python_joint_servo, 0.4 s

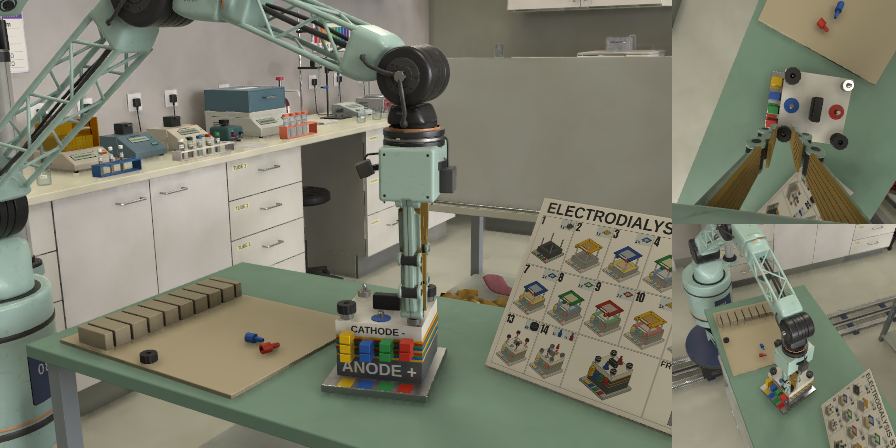R joints 19 47 65 0 68 169, 937 -306 997, 0 0 -100, 13 99 0, 26. Torso joints 36. Base. Camera 1005 -1465 1397, -15 96 -23, 99 15 -3
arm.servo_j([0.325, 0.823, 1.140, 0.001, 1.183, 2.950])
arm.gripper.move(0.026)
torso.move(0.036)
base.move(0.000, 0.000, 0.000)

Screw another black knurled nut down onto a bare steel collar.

arm.servo_j([0.325, 0.822, 1.141, 0.000, 1.182, 2.924])
arm.gripper.move(0.041)
